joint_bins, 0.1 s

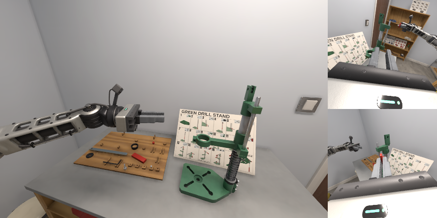R joints 106 86 -93 105 -10 46 -76, 453 -252 420, 43 90 -3, 90 -43 9, 5. L joints 57 84 -50 124 -16 29 -71, 418 167 368, 41 -91 -3, -91 -41 0, 20. Torso joints 418. Base. Head 22 20. Camera 127 36 512, 87 36 -34, 38 -92 0

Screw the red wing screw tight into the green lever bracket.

121 111 129 108 135 142 112 1 128 128 128 128 128 128 128 46 128 128 128 128 128 128
